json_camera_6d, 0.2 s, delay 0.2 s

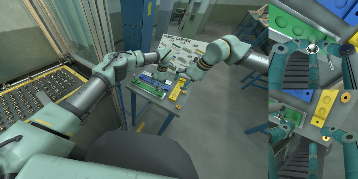R 288 -33 537, -15 49 86, 67 69 -28, 48, tips 0 -47 147, 21 12 147, -21 12 147. L 167 -18 644, 0 68 73, 92 -29 27, 20, tips 0 17 146, 16 -9 146, -16 -10 146. Base. Head 8 47. Camera 532, 0 -68 -74
{"right": {"position": [0.288, -0.033, 0.537], "rotation": [0.731, -0.529, 0.431, 0.665, 0.693, -0.278], "gripper": 0.048, "thumb": [0.000, -0.047, 0.147], "index": [0.021, 0.012, 0.147], "middle": [-0.021, 0.012, 0.147]}, "left": {"position": [0.167, -0.018, 0.644], "rotation": [-0.399, -0.671, 0.625, 0.917, -0.295, 0.269], "gripper": 0.020, "thumb": [0.000, 0.017, 0.146], "index": [0.016, -0.009, 0.146], "middle": [-0.016, -0.010, 0.146]}, "base": [0.000, 0.000, 0.000], "head": [0.140, 0.821]}

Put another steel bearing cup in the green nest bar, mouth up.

{"right": {"position": [0.288, -0.033, 0.536], "rotation": [0.731, -0.530, 0.430, 0.666, 0.692, -0.278], "gripper": 0.048, "thumb": [0.000, -0.047, 0.147], "index": [0.022, 0.012, 0.146], "middle": [-0.022, 0.013, 0.147]}, "left": {"position": [0.163, -0.018, 0.644], "rotation": [-0.399, -0.671, 0.625, 0.917, -0.295, 0.269], "gripper": 0.005, "thumb": [0.000, 0.012, 0.144], "index": [0.009, -0.006, 0.143], "middle": [-0.010, -0.006, 0.143]}, "base": [0.000, 0.000, 0.000], "head": [0.138, 0.821]}
